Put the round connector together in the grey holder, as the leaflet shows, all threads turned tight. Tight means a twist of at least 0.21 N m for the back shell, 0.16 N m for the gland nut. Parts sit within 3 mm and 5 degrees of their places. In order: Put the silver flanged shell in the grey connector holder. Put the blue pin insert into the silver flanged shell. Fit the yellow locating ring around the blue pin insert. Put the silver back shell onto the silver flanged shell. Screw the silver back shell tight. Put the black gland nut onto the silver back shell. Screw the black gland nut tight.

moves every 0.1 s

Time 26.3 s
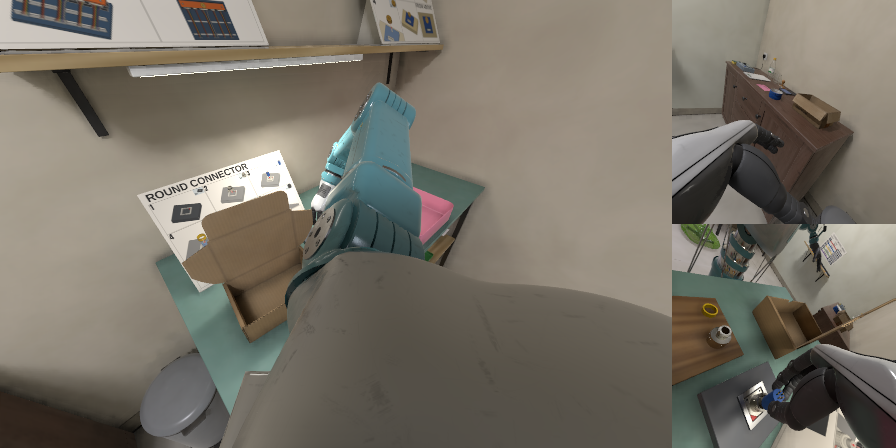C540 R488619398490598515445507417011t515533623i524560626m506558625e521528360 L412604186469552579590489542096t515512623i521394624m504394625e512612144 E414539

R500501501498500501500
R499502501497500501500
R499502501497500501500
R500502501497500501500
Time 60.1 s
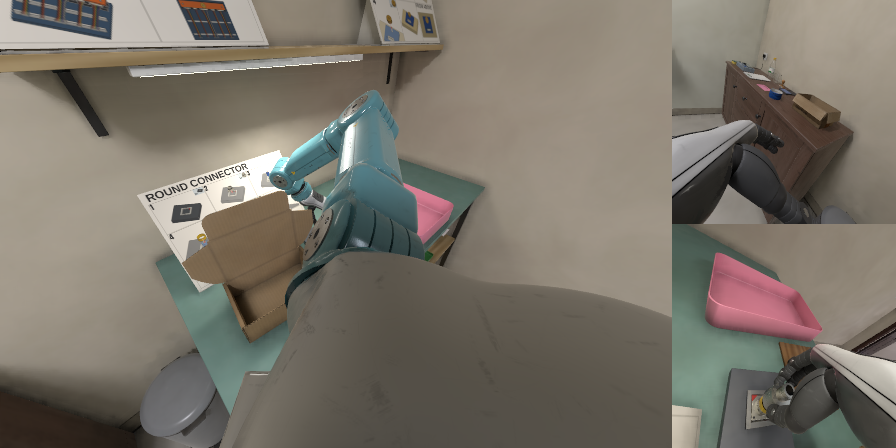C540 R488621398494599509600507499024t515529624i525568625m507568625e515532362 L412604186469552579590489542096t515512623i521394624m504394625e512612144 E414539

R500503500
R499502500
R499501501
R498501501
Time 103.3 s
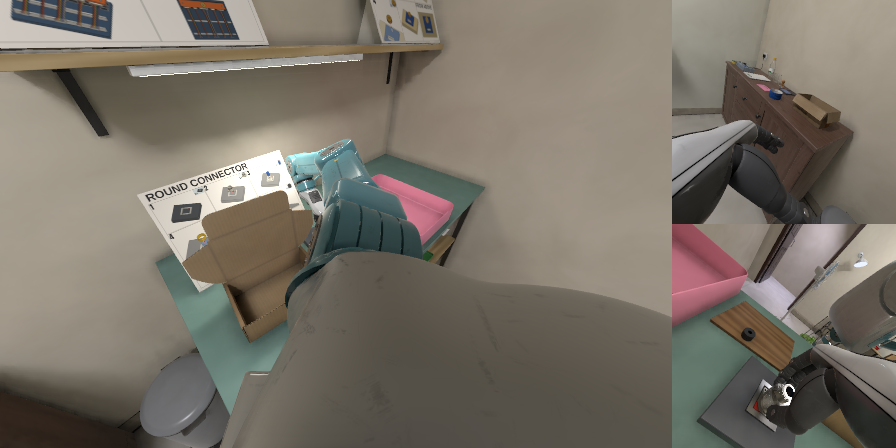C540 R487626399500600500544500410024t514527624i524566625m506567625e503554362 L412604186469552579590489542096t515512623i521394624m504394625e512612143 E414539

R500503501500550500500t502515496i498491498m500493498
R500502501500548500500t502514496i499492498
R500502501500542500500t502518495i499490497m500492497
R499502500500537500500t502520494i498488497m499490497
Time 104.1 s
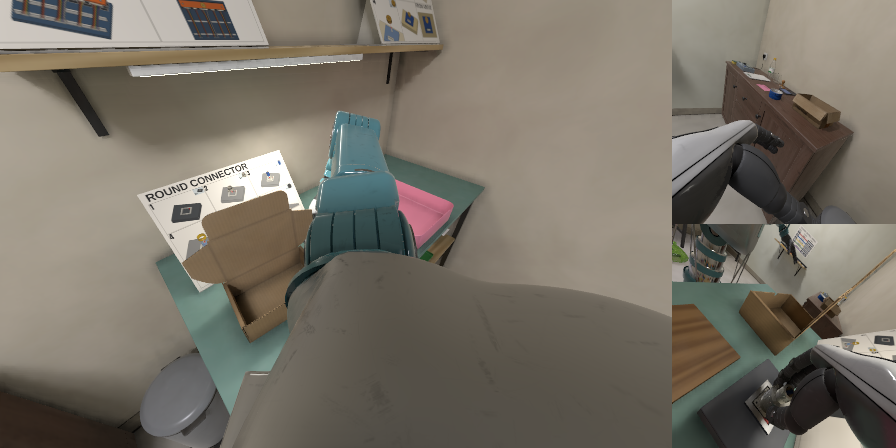C540 R487626399500600499426499432024t514526624i524565625m506566625e508537363 L412604186469552579590489542096t515512623i521394624m504394625e512612144 E414539

R500502501501547500500t503520494i498490497
R500502501500540500500t503519494i498491497m500493497
R501502501500531500500t504518495
R501502501500521500500t506518495
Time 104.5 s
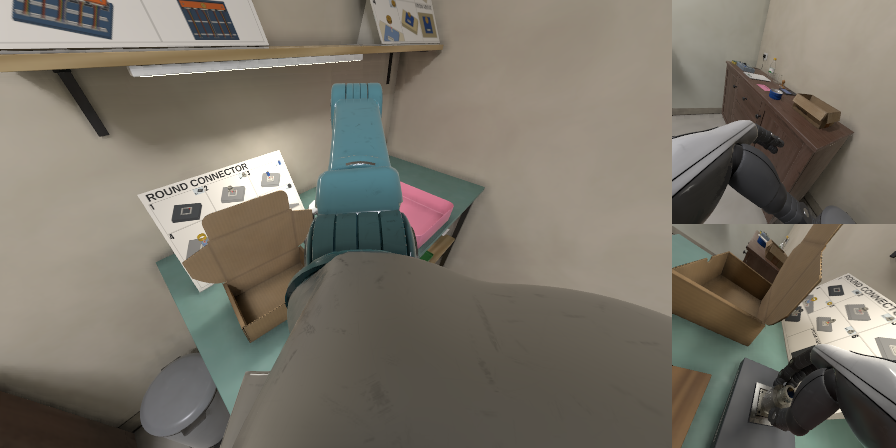C540 R487626399499600500401499485024t510527623i524565625m506567625e509525361 L412604186469552579590489542096t515512623i521394624m504394625e512612144 E414539

R500502501500513499500t508519495
R500502501500510499500
R500502501501510500500t510520494m500490496
R500502501501510500500
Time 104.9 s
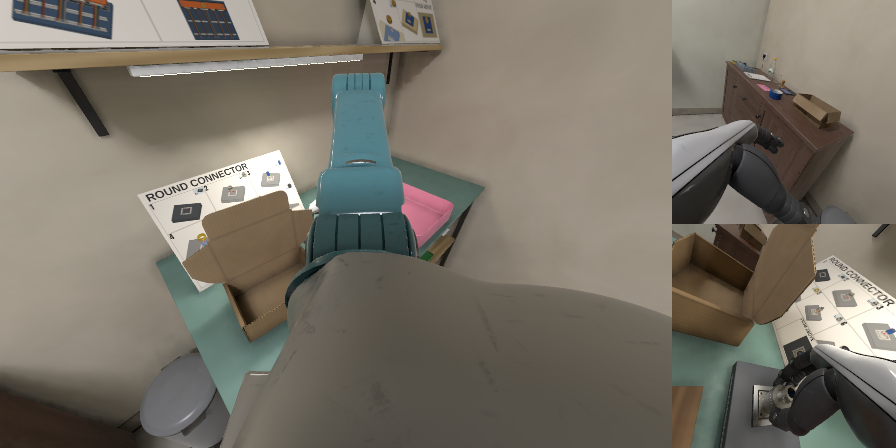C540 R487626398499600500400499501024t510527623i525564625m506567625e510522360 L412604186469552579590489542096t515512623i521394624m504394625e512612144 E414539

R500502501500510499500
R500502501500510499500t512520494i497491497
R500502501500511500500
R501502501500511500500
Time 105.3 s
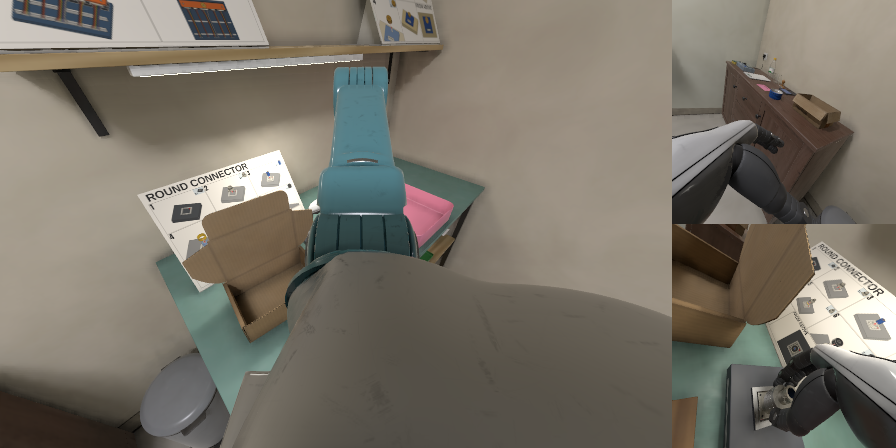C540 R487626398500600500401500515024t509527623i524565625m507567625e510519360 L412604186469552579590489542096t515512623i521394624m504394625e512612144 E414539

R501502501500510500500t513521494
R500501499500510500500t512522494i498488497m499491497
R500501498500510500500t512523493
R500502498500510500500i498487496
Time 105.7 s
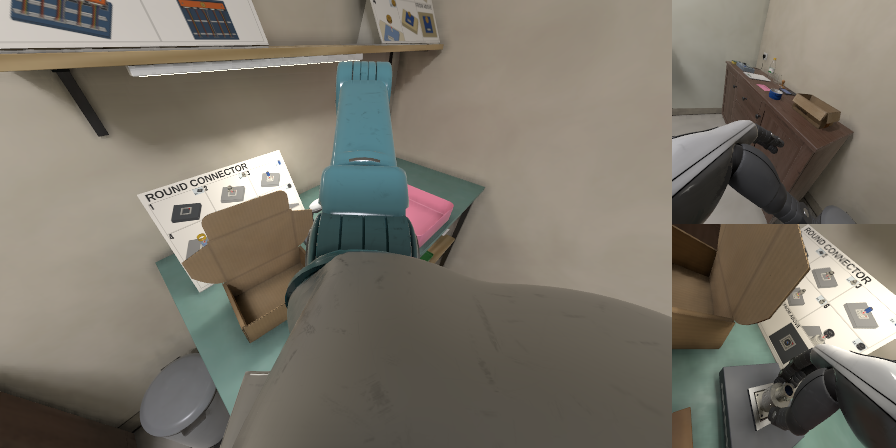C540 R487626399499600500404499529023t511528623i525566625m506565624e511518359 L412604186469552579590489542096t515512623i521394624m504394625e512612143 E414539

R499502498500510500500t513521494
R499501498500510499500
R499501498499509499500t514519494m500494498
R499502497499506500500t515518495i496489497
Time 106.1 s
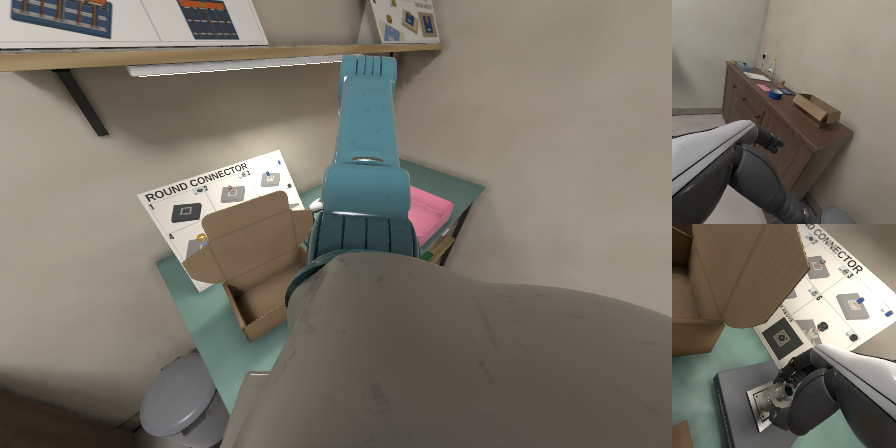C540 R487626399500600500409500542023t510527623i525566625m506565624e513516358 L412604186469552579590489542096t515512623i521394624m504394625e512612143 E414539

Rt515517495m500495498
R500501499
Rt508519494m500494498
R500501499500501500500t508521494i498488497m500493498
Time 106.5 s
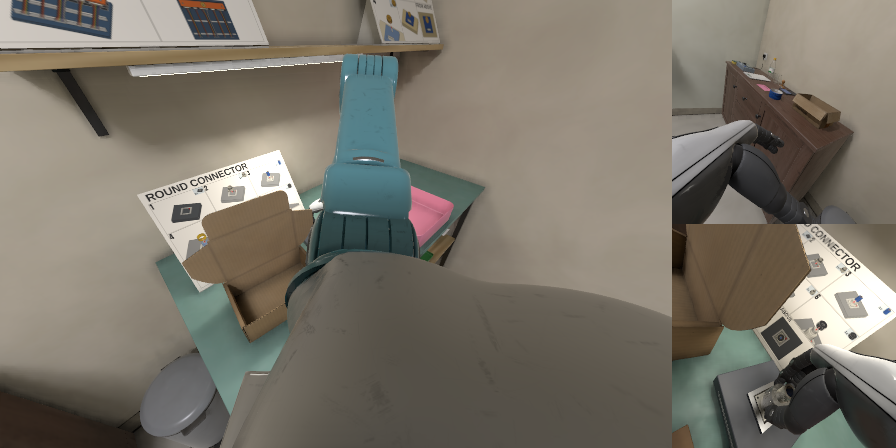C540 R487626398500600500410500543025t516526624i524566625m506566624e513516358 L412604186469552579590489542096t515512623i521394624m504394625e512612143 E414539

R500501499500504500500t507522493
R500501499500508500500i498488496
R499501500500510500500t507521493
R499501500500510500500
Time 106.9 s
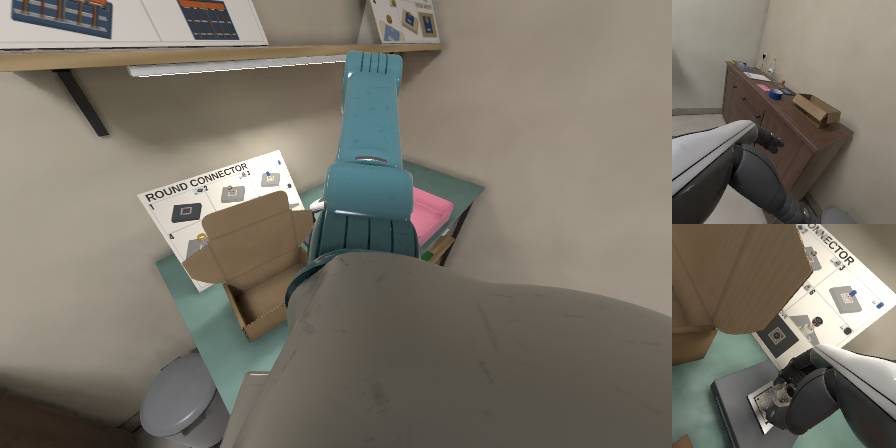C540 R487626398499600500415499552024t514526624i524565625m506566625e514515358 L412604186469552579590489542096t515512623i521394624m504394625e512612143 E414539

R500501500500509500500t509520494i497489497
R500501500500509499500
R500501500500510499500
R501501501500510500500
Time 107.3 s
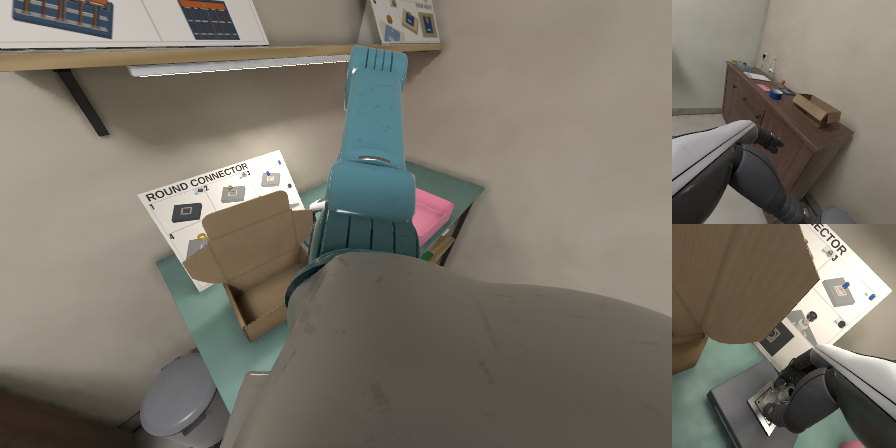C540 R487626398500600500422499563023t519527624i524564625m506567625e515514357 L412604186469552579590489542096t515512623i521394624m504394625e512612144 E414539

R501501501500510500500t503519494i498491497
R501501501500509499500
hold
R501501501500502500500
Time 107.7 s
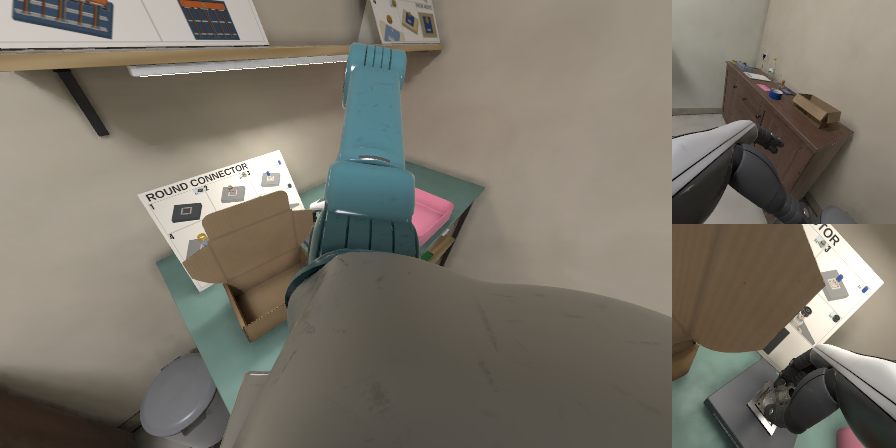C540 R487626398500600500428500570024t518527624i523564625m506567625e515513357 L412604186469552579590489542096t515512623i521394624m504394625e512612144 E414539

Rt503520494m500490497
hold
Rt502514496i499494498m500493498
Rt501504499i500498499m500498499
R502500501t501499500i500501500m500501500
Rt501499500i500501500m500501500
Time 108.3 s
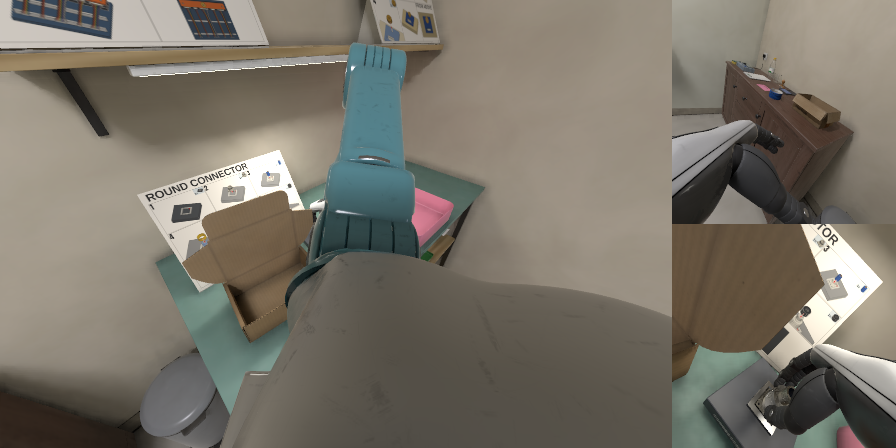C540 R487626398500600500429499570026t517526624i524566625m507569625e515513357 L412604186469552579590489542096t515512623i521394624m504394625e512612143 E414539

R501499501t500498500i500502500m500502500
Rt500498500i500502500m499502500
R500498501500497500500t499496500i499505500m499504500
R500498501500487500500i499506500m500503500
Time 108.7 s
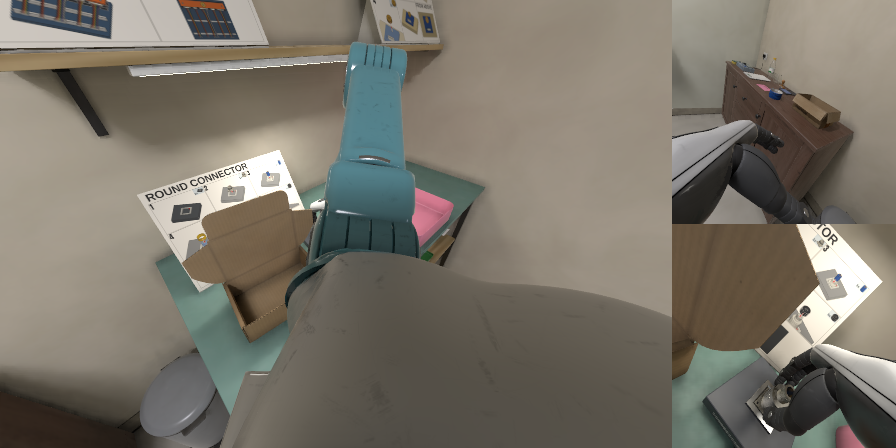C540 R487626398500600500428500569032t517523624i524569625m506572625e515513357 L412604186469552579590489542096t515512623i521394624m504394625e512612143 E414539

R500499502500476500500t498497500i500504500e502506502
R500500502500465500500
R500501500500456500500
R500501498499452500500
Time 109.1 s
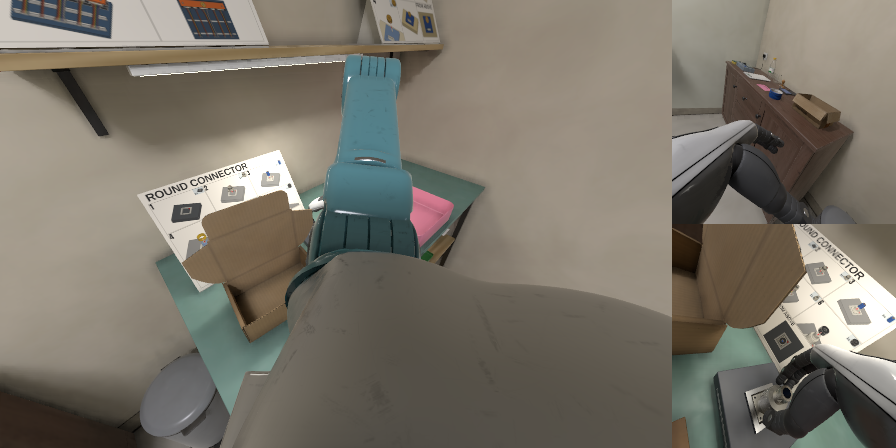C540 R487625399499600501404499527038t516520624i524573625m506573625e513517359 L412604186469552579590489542096t515512623i521394624m504394625e512612143 E414539

R501501498499451499500
R501501499500450499500
R500501500500450500500
R500501500500450500500
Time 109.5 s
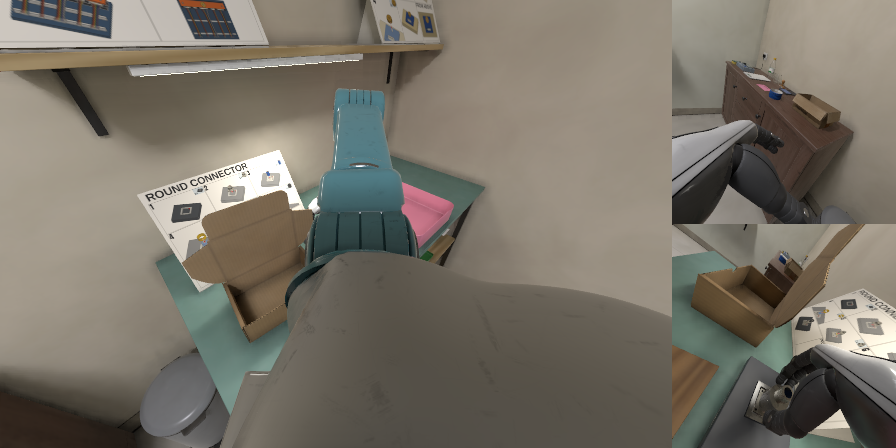C540 R487626399499600500411499454038t515520624i524573625m506573625e510530362 L412604186469552579590489542096t515512623i521394624m504394625e512612143 E414539

R500501500500451500500
R501500500500456500500
R502500501500460499500
R501500501501464499500
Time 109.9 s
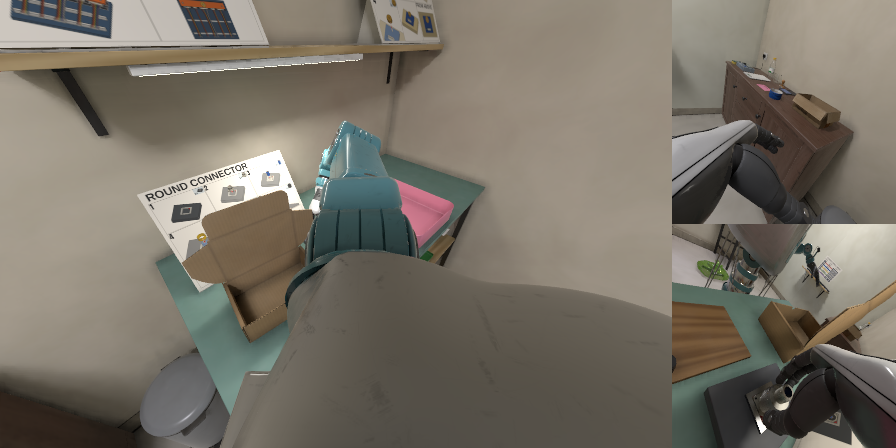C540 R487626399499600500460499408038t515520624i524573625m506573625e508546363 L412604186469552579590489542096t515512623i521394624m504394625e512612143 E414539

R501500501501469499500
R500500500500477499500
R499500500500489499500
hold
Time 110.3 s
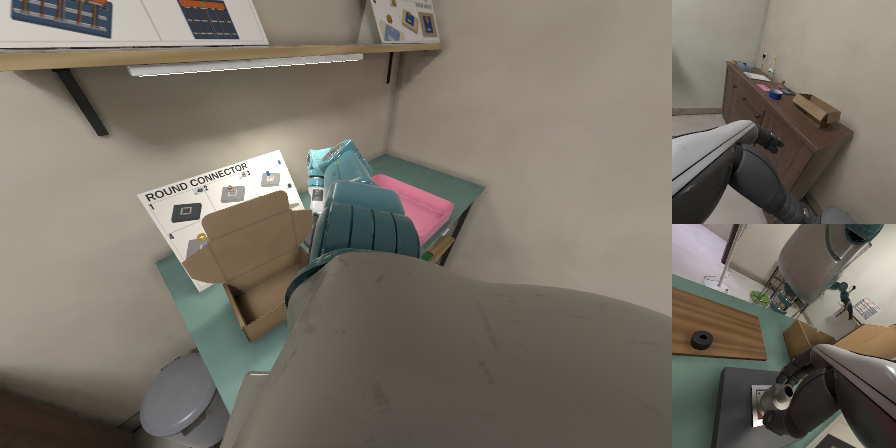C540 R487626399500600500492500400038t515520624i524573625m506573625e505554362 L412604186469552579590489542096t515512623i521394624m504394625e512612143 E414539

hold
hold
Rt500505500i500496500m500495500
Rt500511500i500491500m500490500
Rt500503500i500499500m500499500
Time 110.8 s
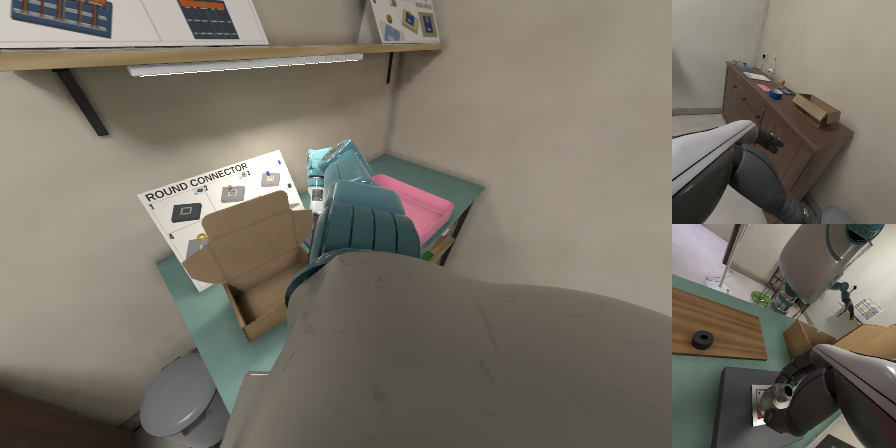C540 R487626399500600500492500400029t515525624i524569625m506569625e505553362 L412604186469552579590489542096t515512623i521394624m504394625e512612143 E414539

Rt501513497i499495499m500495498
Rt502525491i498489496m499490495
Rt504534486i498483495m499484493
R500500500500501500500
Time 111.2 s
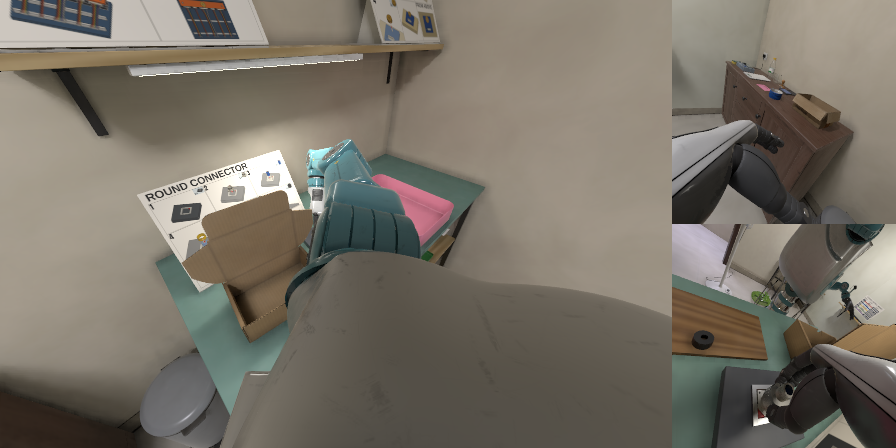C540 R487626399500600500492500400025t515529623i523569625m506568624e505553362 L412604186469552579590489542096t515512623i521394624m504394625e512612143 E414539

R501501500500505500500t504532487i498482495m500483494
R501502500500508500500i498481494
R501503499500509500500
R501503500500509500500t506533486
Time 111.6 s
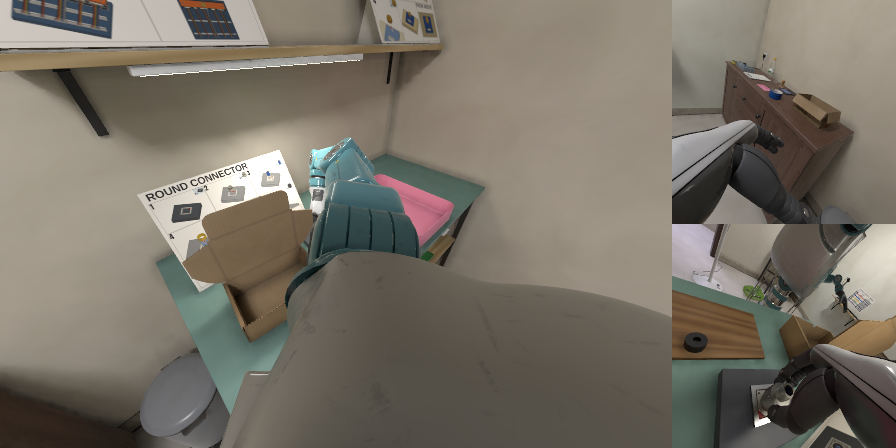C540 R487626399500600500483500402024t513528623i525567625m506567624e506552362 L412604186469552579590489542096t515512623i521394624m504394625e512612143 E414539

R502503500500509500500
R501503499500509500500t508533486i497484495
R501503499500509500500
R501503500500508500500
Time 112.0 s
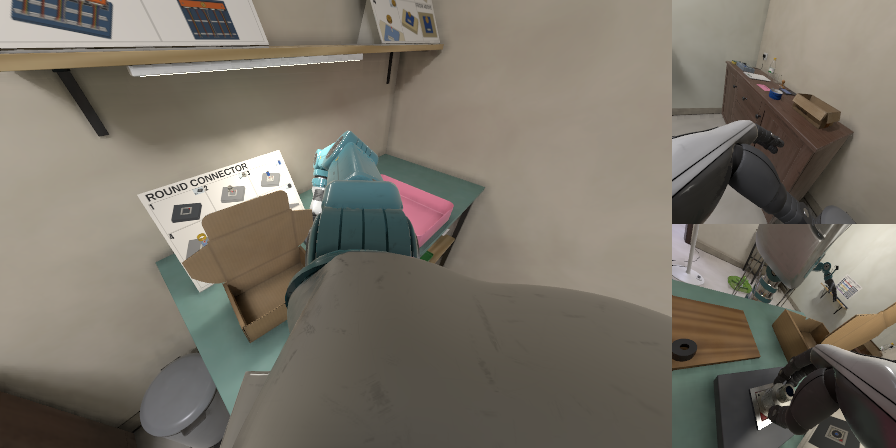C540 R488626399500600500470500405023t512528623i525566625m507567625e508549363 L412604186469552579590489542096t515512623i521394624m504394625e512612143 E414539

R501503499500508500500t509532487m499484494
R501503499500509500500
R500503500500509500500
R500502500500509500500t512531488i496487496
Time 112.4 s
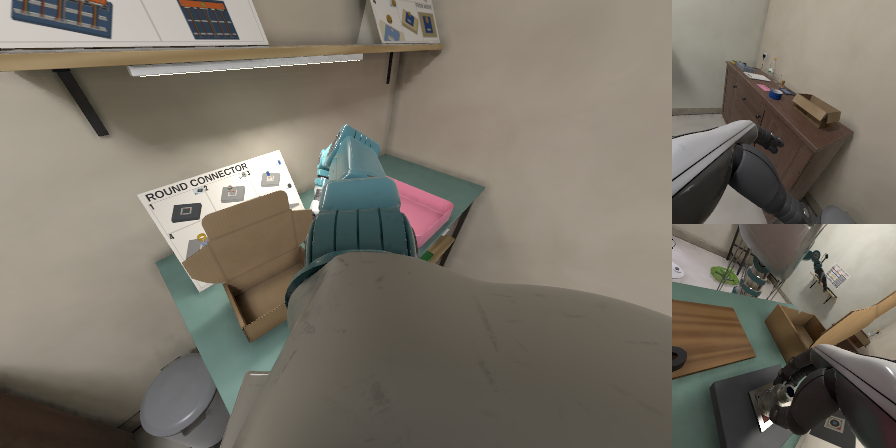C540 R488626399500600500459500409023t510529623i525565624m507568625e508546363 L412604186469552579590489542096t515512623i521394624m504394625e512612143 E414539

R500502500500509500500
R500502500500508500500
R500502500500505500500t514530488m499484494
hold
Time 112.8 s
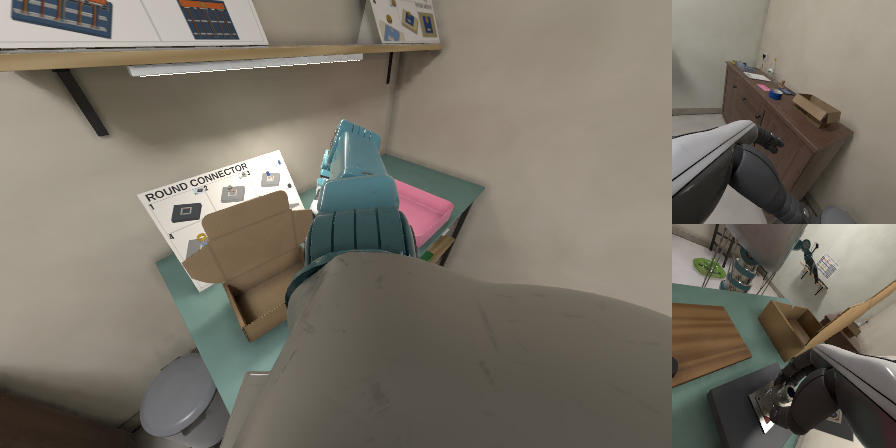C540 R488626399500600500451500413023t510529623i524565624m507568625e508543363 L412604186469552579590489542096t515512623i521394624m504394625e512612143 E414539

Rt515531488
hold
Rt508518495i498493498m499491497
R499503500t500502500i500499500m500499500
Rt499499500i500501500m500501500
Rt500499500i500502500m500501500
R499501501t500499500i500502500m500502500
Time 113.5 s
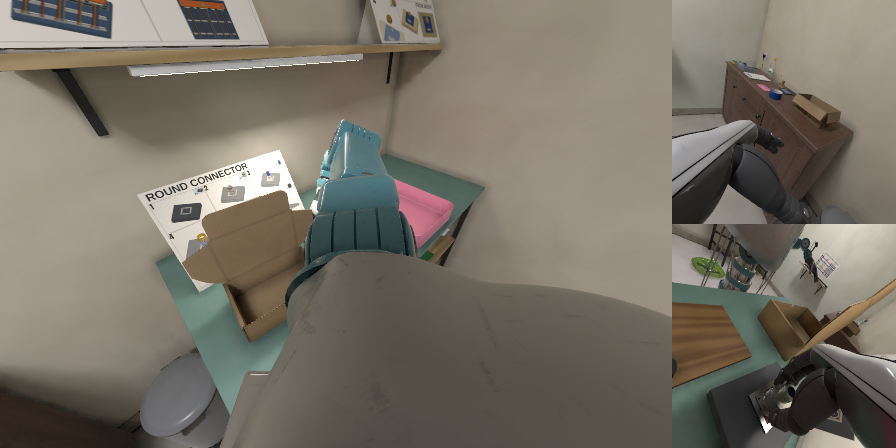C540 R488626399500600500450500413028t510526624i525568625m506570625e509543363 L412604186469552579590489542096t515512623i521394624m504394625e512612143 E414539

Rt500498500i500502500m500502500
R500498500t502493500i500507500m500506500
R500497500t503494500i499508500m500504500
R500493500t504496500i499505500m500502500
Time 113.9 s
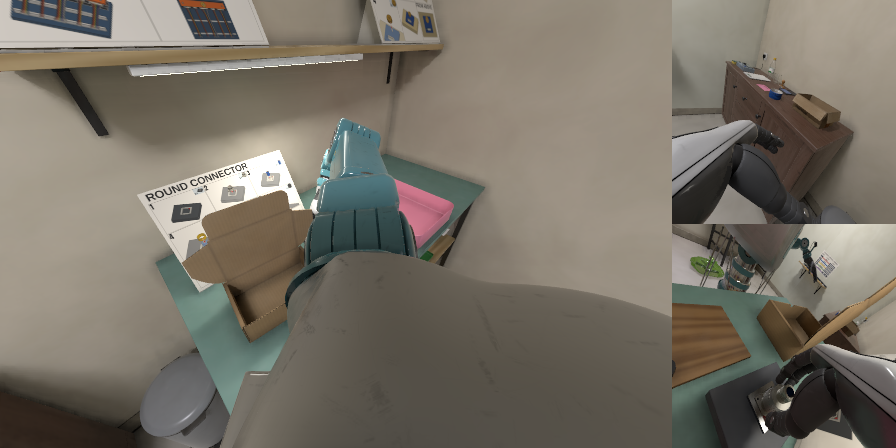C540 R488625399500600500450500414040t512520624i524575625m506575625e508543363 L412604186469552579590489542096t515512623i521394624m504394625e512612143 E414539

R500486500i499500501m500499500
R504478499m500499500
R512472498500499500500
R523476497500498500500i500499500
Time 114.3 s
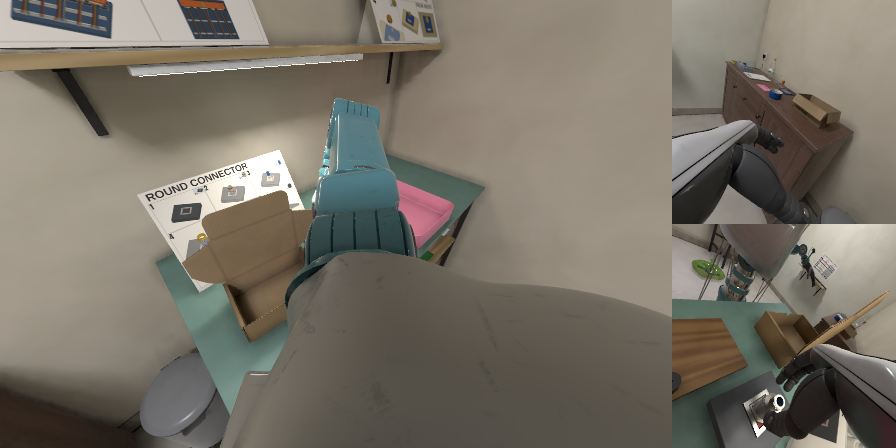C540 R491616398500600501450500413039t514520624i524574626m506574625e508533363 L412604186469552579590489542096t515512623i521394624m504394625e512612143 E414539

R537488494499496500500
R546500493499496500500
R548507493500496500500
R546511493500496499500
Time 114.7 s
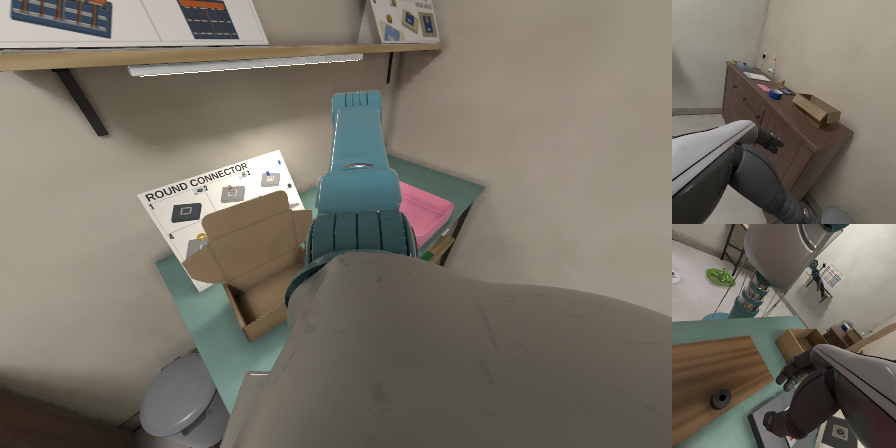C540 R511616395499600500455500410039t514520624i524574626m506574625e510529362 L412604186469552579590489542096t515512623i521394624m504394625e512612143 E414539

R541515493500496499500
R531518495
R518518497500498500500
R508514499
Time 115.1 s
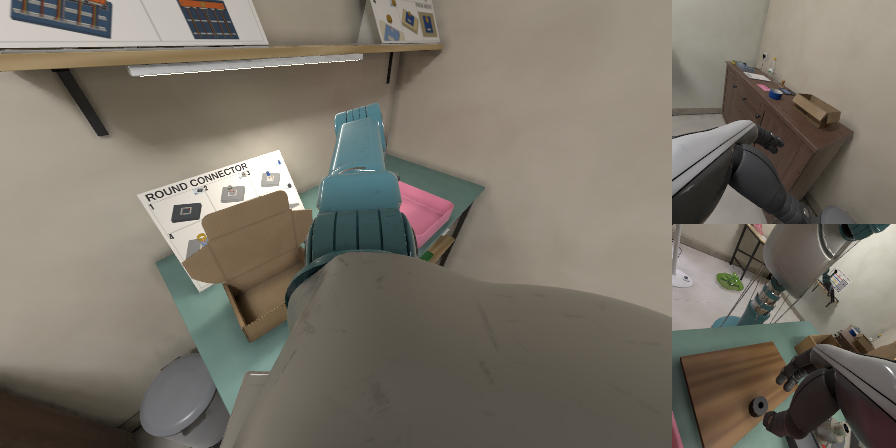C540 R522623393499600500459500409039t514520624i524574626m506574625e512535363 L412604186469552579590489542096t515512623i521394624m504394625e512612143 E414539

R502507500
hold
hold
R500512500
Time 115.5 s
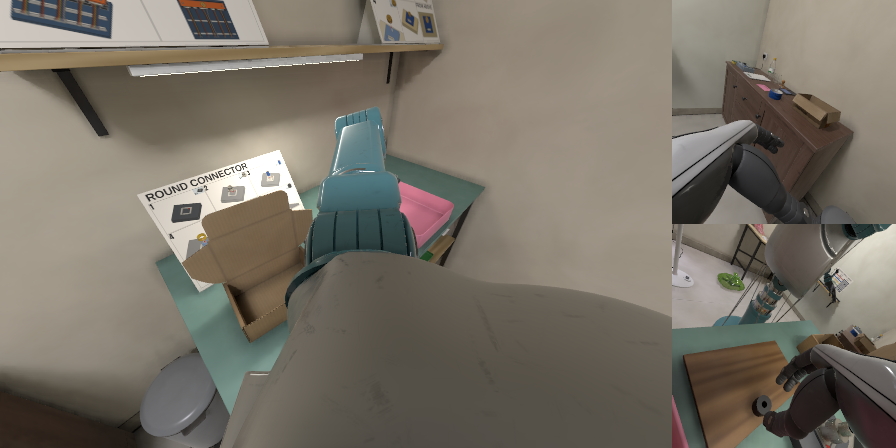C540 R522624393500600500459500409039t514520624i524574626m506574625e513537363 L412604186469552579590489542096t515512623i521394624m504394625e512612143 E414539

R500523500
R500526500
R500522500
R500513500
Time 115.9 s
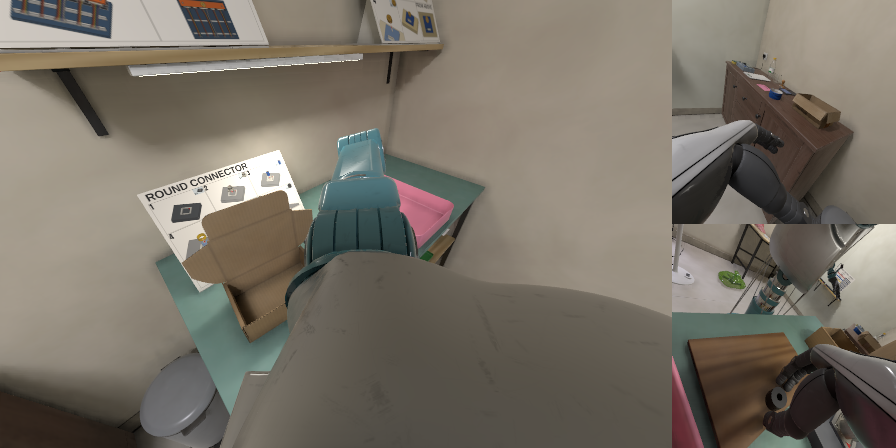C540 R522635393500600500459500409039t514520624i524574626m506574625e514547362 L412604186469552579590489542096t515512623i521394624m504394625e512612143 E414539

R500505500
hold
R500501500
Rt501502501i500497500m500497500
Rt501507501i500491500m500492500
Rt501511500i500488500m500489500
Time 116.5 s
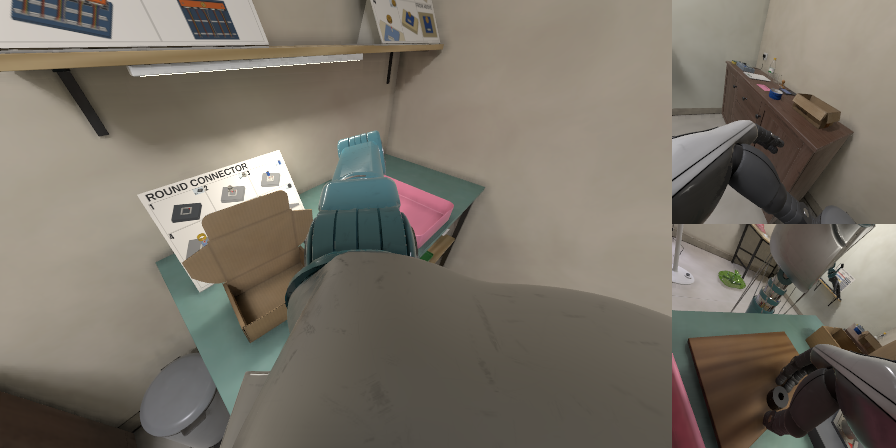C540 R522635393500600500459500409035t515521625i524571626m506571625e514548363 L412604186469552579590489542096t515512623i521394624m504394625e512612143 E414539

Rt501508499i500496499m500497499
Rt502523493i499490497m500490496
Rt503533487i498485494m499485493
R500499500t503532486i497482494m499483493
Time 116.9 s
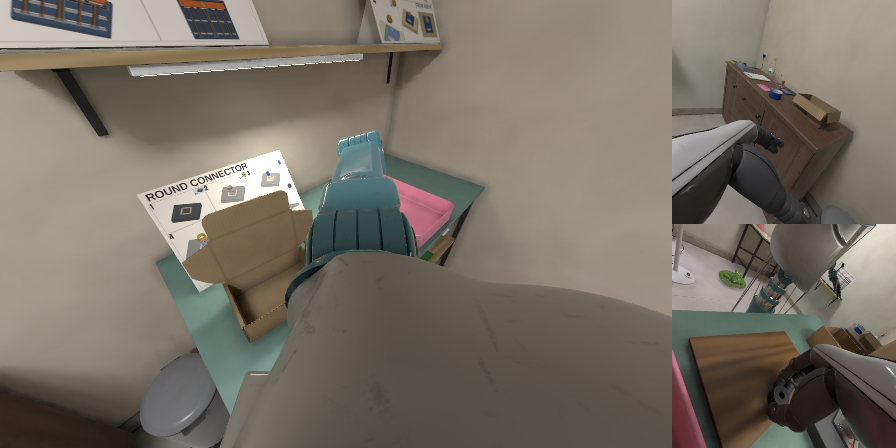C540 R522635393500600500459500409018t516531623i524564625m506564624e514548362 L412604186469552579590489542096t515512623i521394624m504394625e512612143 E414539

R500491500500498500500t503531487m499483493
R498481500500494500500
R492473501501484500500t503529488i498484494m500485493
R486470502501474501500t503527489i499486495m500487494
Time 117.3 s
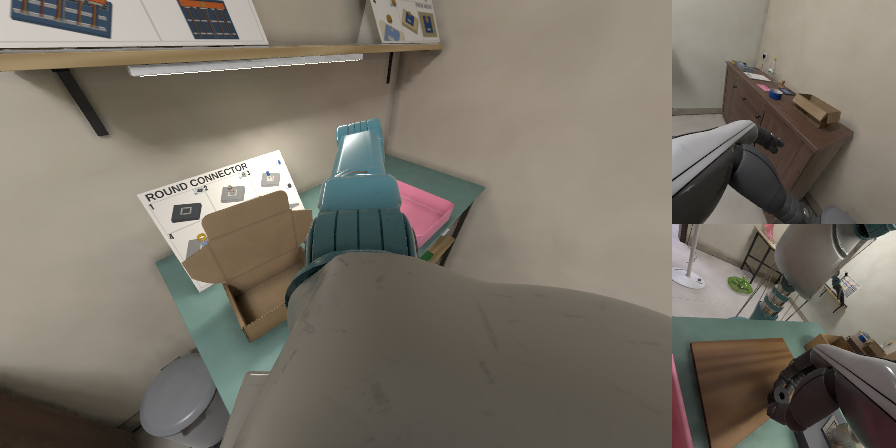C540 R521628393500600501470501405018t515531624i523563625m506563624e512540363 L412604186469552579590489542096t515512623i521394624m504394625e512612143 E414539

R481474503501467501500t502524491i499487496m500488495
R478481503502464501500t502522492i498489496m500489495
R477486503502464501500t502520493i498490497m500490496
R477488503502464501500t502518494m499491496
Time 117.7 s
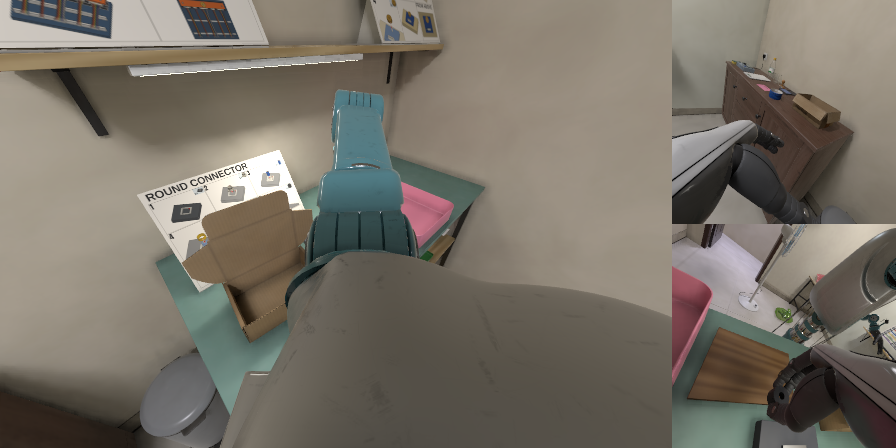C540 R512619395497600503521503402018t515530624i524563625m507564624e509528362 L412604186469552579590489542096t515512623i521394624m504394625e512612143 E414539

R477491503503464501500i498491497
R477492503504464501500t501517495m499491497
R477493503504463501500e485479494
R477494503504463501500t502518494e486481494
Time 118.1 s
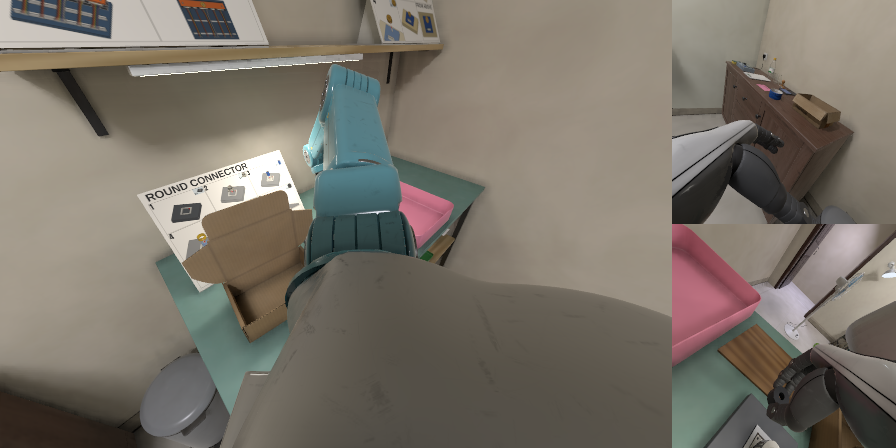C540 R501615396493600505569509428018t515530624i524563625m505563625e504520360 L412604186469552579590489542096t515512623i521394624m504394625e512612143 E414539

R477495502504464500500t502519494
R478496502505465500500
R480498502506467501500
R482500502505470501500
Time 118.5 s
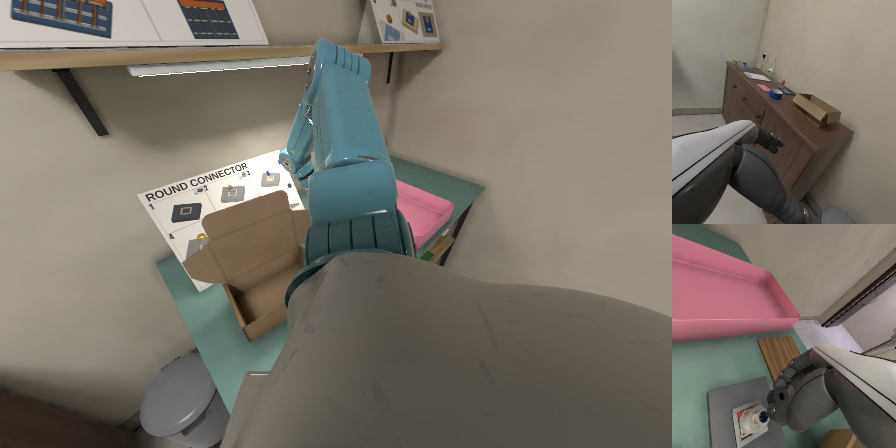C540 R492614397489599508596512475018t515530624i524563625m505563625e499512357 L412604186469552579590489542096t515512623i521394624m504394625e512612143 E414539

R488503502504478501500
R494506501504486501500
R498505500502493501500
hold
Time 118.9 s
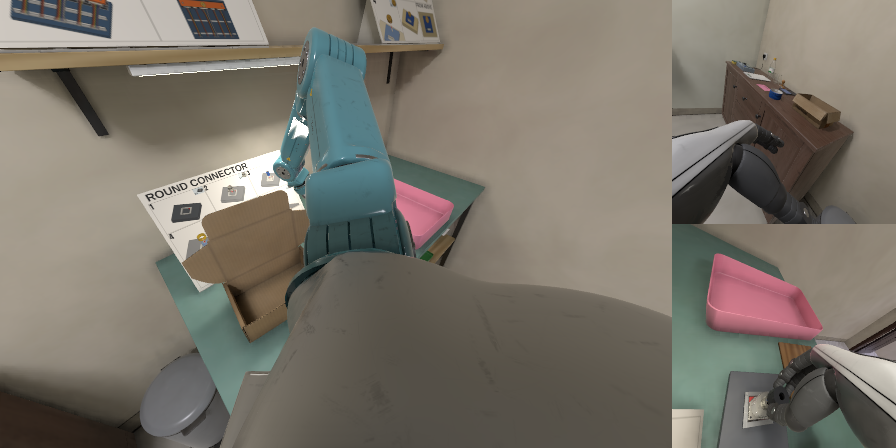C540 R488615398486599510599514499018t515530624i524563625m505563625e497510356 L412604186469552579590489542096t515512623i521394624m504394625e512612143 E414539

R500500500
hold
hold
R500501501499500500500
R500502501498500500500
